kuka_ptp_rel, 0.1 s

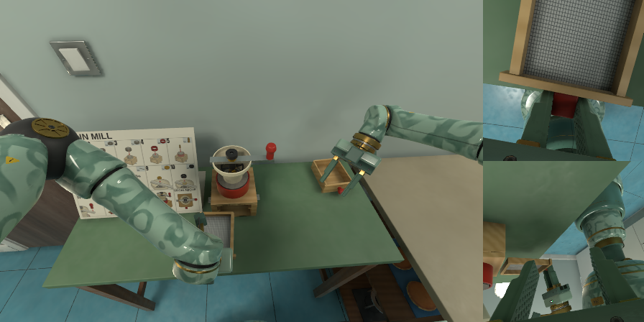R joints 84 51 -102 71 -82 106 30, 433 -290 987, -44 53 -72, -78 -62 1, 55. L joints 90 10 -131 124 -154 78 -77, 284 60 874, 20 0 -98, -7 -100 -1, 23. Torso joints 403. Base. Camera 125 -6 1440, 68 -5 -73, -7 -100 0

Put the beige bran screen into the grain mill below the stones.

R: PTP_REL {A1 0.05, A2 0.03, A3 -0.01, A4 -0.03, A5 -0.01, A6 0.08, A7 -0.08}
L: PTP_REL {A1 0.51, A2 -2.36, A3 0.18, A4 -1.79, A5 1.68, A6 -0.87, A7 0.07}
L: GRIP(0.3)
